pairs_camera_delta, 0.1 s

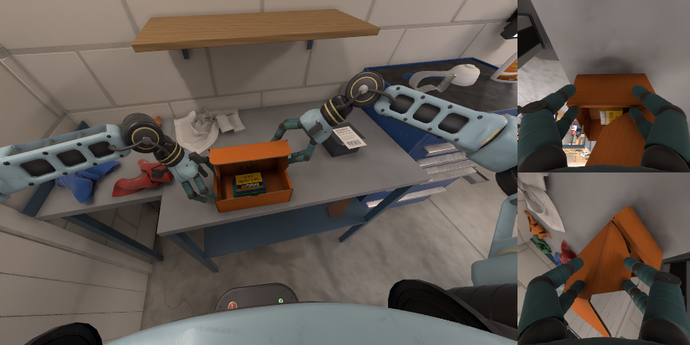R 78 -71 495, -64 45 62, 64 76 12, 53, tips 18 -35 130, 19 35 131, -19 35 131, -19 -37 131. L -150 35 519, 39 52 76, -14 -78 61, 75, tips 19 46 131, 19 -46 131, -19 -46 131, -19 46 131. Base. Head -6 52. Camera 515, 0 -62 -79

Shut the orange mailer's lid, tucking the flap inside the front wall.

R: position x=+0 y=+1 z=+2 rotation rx=+0.3 ry=-0.5 rz=-0.4 grip=+1 thumb thumb_x=+0 thumb_y=+0 thumb_z=+0 middle middle_x=+0 middle_y=-1 middle_z=+0 ring ring_x=+0 ring_y=+2 ring_z=+0 | L: position x=+1 y=+8 z=+10 rotation rx=+0.0 ry=-1.0 rz=+0.7 grip=+1 thumb thumb_x=+0 thumb_y=+0 thumb_z=+0 index index_x=+0 index_y=+1 index_z=+0 middle middle_x=+0 middle_y=+1 middle_z=+1 ring ring_x=+0 ring_y=+0 ring_z=+1 | head pan=+0.1 tilt=-0.1
